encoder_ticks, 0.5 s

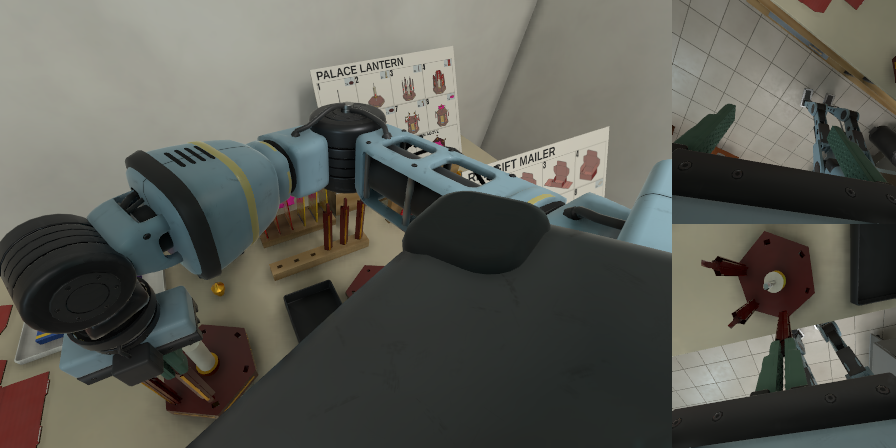R joints 100 16 -85 111 84 -96 115, 368 -9 989, 0 -1 -100, -35 -94 1, 5. L joints 130 90 -82 132 -69 112 -134, 279 403 1147, 0 0 -100, 0 -100 0, 110. Torso joints 473. Base. Head -45 46. Camera 125 -56 1394, 49 -49 -72, -71 -71 0
3184,2231,1081,3316,3005,959,3357,5,3531,3071,1112,3548,1264,3325,525,110,473,0,0,2048,1537,2575

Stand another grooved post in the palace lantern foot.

3175,2231,1073,3317,2993,967,3357,0,3531,3071,1112,3548,1265,3325,525,110,473,0,0,2048,1537,2575
